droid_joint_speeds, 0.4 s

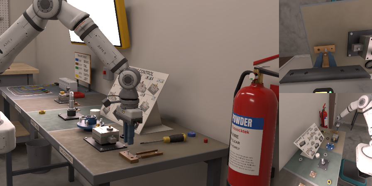R joints 40 40 96 0 43 -39, 499 -365 70, 0 0 -100, 2 100 0, 17. Torso joints 543. Camera -104 -1396 465, 52 83 -18, 85 -52 3

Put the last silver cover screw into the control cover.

[0.00, 0.11, 0.03, 0.00, -0.13, -0.02, 0.84, 0.000]
